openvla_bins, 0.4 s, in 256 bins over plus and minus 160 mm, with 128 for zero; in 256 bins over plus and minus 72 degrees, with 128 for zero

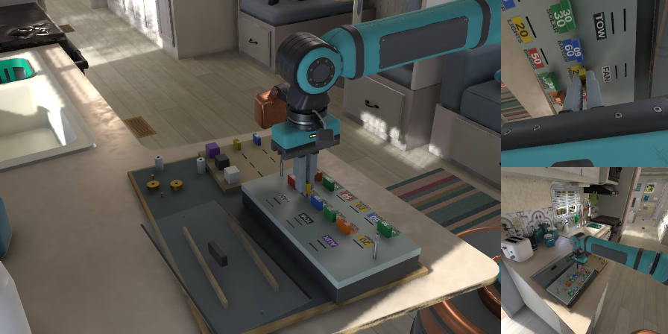R 97 28 963, 3 86 51, -88 26 -39, 7. Camera 608, -3 -86 -51

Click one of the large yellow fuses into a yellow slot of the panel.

128 141 135 128 128 128 1
